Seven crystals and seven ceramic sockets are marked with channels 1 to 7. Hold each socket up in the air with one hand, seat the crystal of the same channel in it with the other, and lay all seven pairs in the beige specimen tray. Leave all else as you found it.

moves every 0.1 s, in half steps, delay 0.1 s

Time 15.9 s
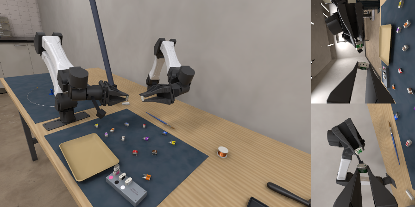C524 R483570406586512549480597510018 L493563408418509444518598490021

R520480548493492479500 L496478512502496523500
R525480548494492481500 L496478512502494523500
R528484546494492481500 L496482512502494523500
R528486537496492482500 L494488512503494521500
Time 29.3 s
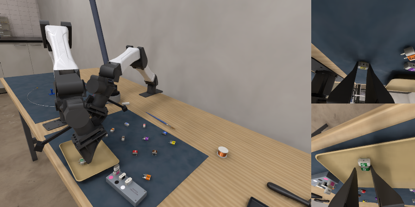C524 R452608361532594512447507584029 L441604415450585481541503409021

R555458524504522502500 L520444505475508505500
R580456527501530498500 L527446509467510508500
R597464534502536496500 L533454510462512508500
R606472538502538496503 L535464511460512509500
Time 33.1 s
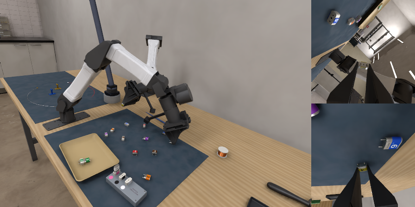C524 R528609389537592486537499593018 L470581425421515440525419447021

R487446516530506489500 L521476506481504497500
R485452517538508488500 L523472507478504495500
R483456520539510489500 L525472508478504495500
R482460522542510488500 L528474507478504495500
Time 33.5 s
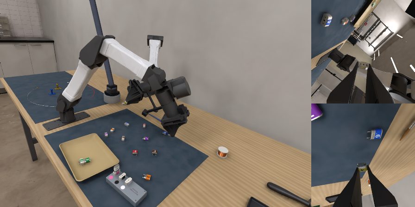C524 R526600392543590503539478589018 L474578426421510440522413455021

R480464521542510488500 L529476508478504495500
R479464523542508488500 L529478508479504494500
R480464521540508487500 L529478508477504493500
R483466520539510484500 L527480509479502494500
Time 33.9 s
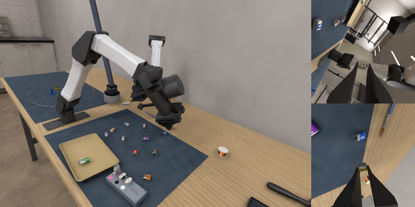C524 R522594396551583523542453578018 L480574427420505441519408466021

R483470520541510485500 L527482509479502494500
R483470520541508485500 L526486506481502493500
R480472521541508485500 L525488504481504493500
R478472522541510485500 L521490497483504494500
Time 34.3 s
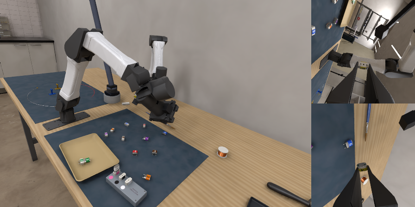C524 R519589400559572538541433562018 L484572428419501441516404477021

R478472522540510487500 L519494494488502494500
R479472523541508485500 L513496491
R479472523541508485500 L506498492
R480474526541508485500
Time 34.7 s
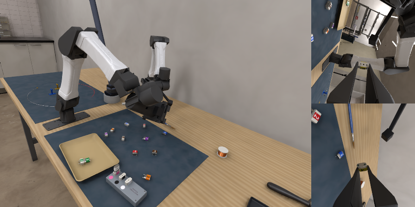C524 R514584404568552552536415537018 L488570427419499441512402484021

R480474526540508487500
R480474526539508486500
R478476525536508487500
R479480523532506489500
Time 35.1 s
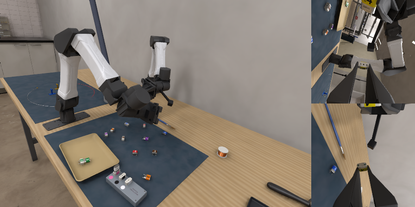C524 R511580409575531558530405512018 L488570427419499441512402485021

R482482522530504490500
R485484521525504490500
R485488521522504491500
R485492521520504492500
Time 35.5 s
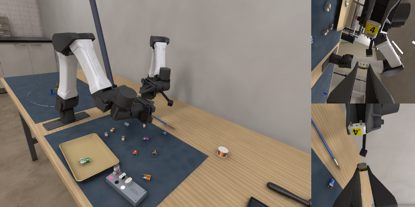C524 R508577413578517560525403496018 L488570427419499441512402485021

R485492521519502494500
R486494524516502495500
R490496524511502496500
R492498521508502497500
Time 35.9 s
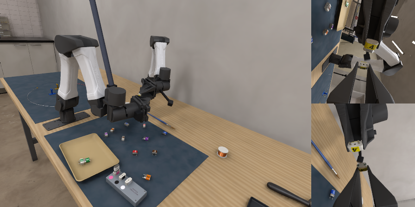C524 R505576416580507559521404483018 L488570427419499441512402485021

R495500515
R495500509
hold
hold
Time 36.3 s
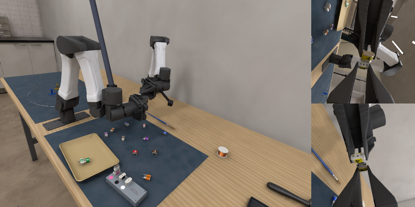C524 R504576420580504559520404480018 L488570427419499441512402485021

hold
R496496500500500500500
R488496501500498500500
R487494503
R490496502
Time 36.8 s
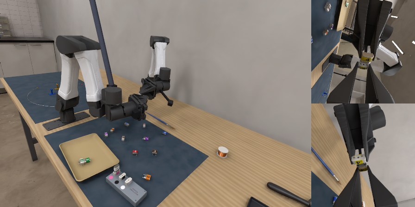C524 R503575420580504560520404480018 L488570427419499441512402485021

R493498501
hold
hold
hold
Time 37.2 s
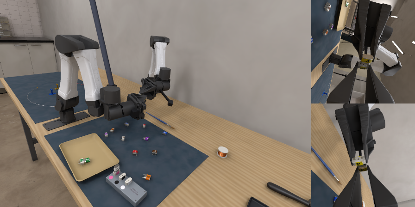C524 R502575420580504560520404480018 L488570427419499441512402485021

R497500501500500500500
R495502502 L500502500
R488500505500498500500 L504502497498498499500
R484496510499496497500 L507502495498496499500
R486496511499494497500 L507500495
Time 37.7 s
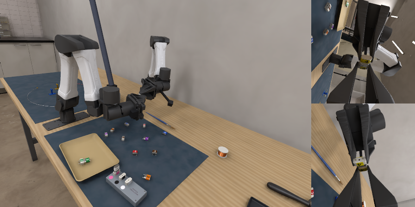C524 R501575420580504560520404479018 L488570427419499441512402485021

L507500495500496500500
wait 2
R485496512501488498500 L520498488498490499500
R477496520501482498500 L530496481497482501500
R463496528501476498500 L542490474494474499500
R451494536503470499500 L554486469494468499500
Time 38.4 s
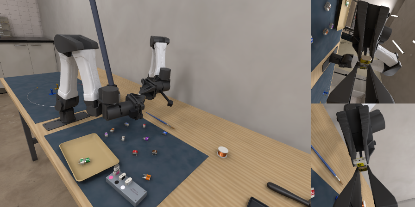C524 R500575421580504560520404480018 L489571427419499441512402485021

R447490538500466496500 L557504466502466501500
R444488539500464491500 L560518465510462503500
R438490543504458493500 L570508459504456502500
R430494550505452494500 L585494451498448499500
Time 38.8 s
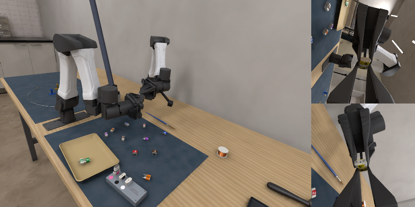C524 R499575422579504561521404480018 L489571426419499441512402484021

R428490549501450494500 L591502452502446501500
R431486548498452495500 L588512455506448501500
R450486537498464495500 L565508464504462502500
R470488523501478494500 L538502474500476500500
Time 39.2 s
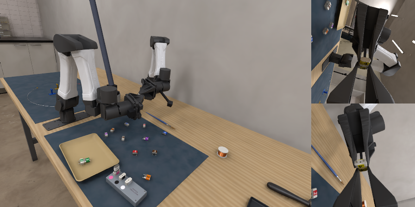C524 R498576422579505561522404480018 L489571426420500441512402484021

R493492505500492496500 L512500490498492499500
R508496493499504497500 L491500504498504499500
R511498492498506499500 L489500508500506500500
hold
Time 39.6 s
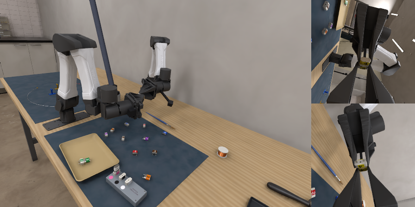C524 R499575421581504559520404480018 L488570427418498443512402486021

R507498495500504500500
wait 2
R503498499501500498500 L500504500503500499500
R499496502501498498500 L504504497503496499515
L504504497
R499496502
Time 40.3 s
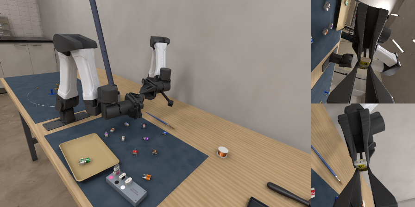C524 R499575421580504559520404480018 L488570427418499442512402485034

hold
R499498497500500500500 L503502499
R497500483501506503500 L514506503506496501500
R496502469501512507500 L526508506513492502500
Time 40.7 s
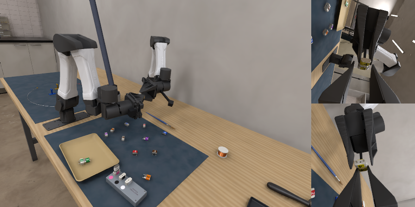C524 R499575420581504558520404480018 L489571427419500442512402484036

R503508454498522513500 L533510506519486503500
R514514446496530516500 L534512499525482504500
R520518443496534521500 L532514494529480504500
R522522444495534524500 L530516490531478505497
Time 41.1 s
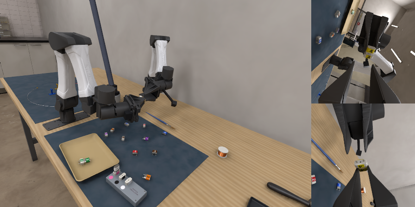C524 R501577411589513544525406477018 L495573427425507434516406471036

R518526446492534525500 L529516488532476503500
R513530448491534527500 L528516485534476504500
R506534452490532529500 L526514484533476506500
R501536453488530532500 L523514485533476506500
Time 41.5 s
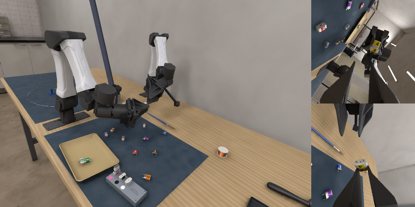C524 R504581402593528525534409476018 L499576425433519428523413457033

R493538456488528532500 L523514485533476506500
R487538455487526534500 L523516485534478504500
R481540459486524533500 L522518487534478504500
R475538461485524535500 L522520488534476504500
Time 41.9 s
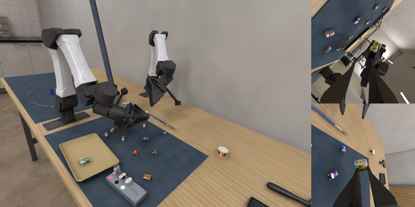C524 R503588394588548506548416475018 L504578422443533424532424443033

R466536465484522537500 L522522488533476506500
R459534466486520538500 L521522486533476506500
R453532469485516539500 L522522484533476506500
R448530474485514539500 L519520485534478504500
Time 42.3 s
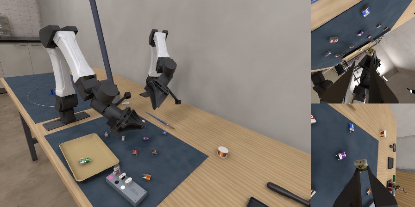C524 R495596387572569487565428476018 L508582419455549425545440434033

R444526474485514539500 L519520485536478505500
R438522476485512539500 L518520487536476505500
R434520480486510540500 L518522487534476504500
R430516483486508540500 L518524487534476504500
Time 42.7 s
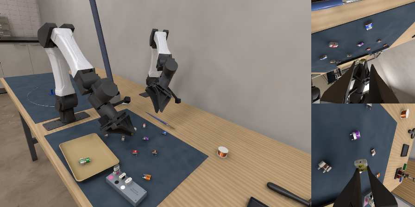C524 R486600383553581476578442476018 L511585417463562431555455430033

R427512485486508542500 L518524487533478506500
R424508486486506542500 L517524488533478506500
R419502488487504543500 L517524488536476505500
R417498492487502543500 L518524487536476505500
